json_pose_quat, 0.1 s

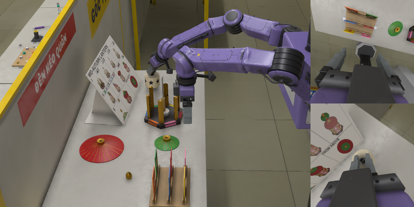R 684 -544 103, 43 -41 -81, -69 -73 0, 21. L 528 180 327, 0 0 -100, 0 -100 0, 94. Base. Camera 573 1544 1239, 4 -84 -54, -100 -2 -5
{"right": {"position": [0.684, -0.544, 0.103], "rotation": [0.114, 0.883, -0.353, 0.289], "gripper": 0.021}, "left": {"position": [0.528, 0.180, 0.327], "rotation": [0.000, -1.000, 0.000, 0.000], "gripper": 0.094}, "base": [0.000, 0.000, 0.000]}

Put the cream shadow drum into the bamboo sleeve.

{"right": {"position": [0.676, -0.509, 0.164], "rotation": [0.113, 0.884, -0.349, 0.289], "gripper": 0.015}, "left": {"position": [0.527, 0.181, 0.327]}}
